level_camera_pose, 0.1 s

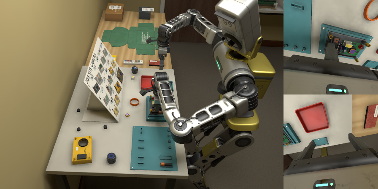R 147 818 1214, -1 100 0, 2 0 100, 110. L 115 892 882, 0 100 1, 1 -1 100, 0. Base. Camera 942, 3 67 74, 100 -4 0
R537705554499600500502500600110 L529723471500600501501499600000 B500500500

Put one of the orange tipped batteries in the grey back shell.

R537705553 L529723470500600500501500600000
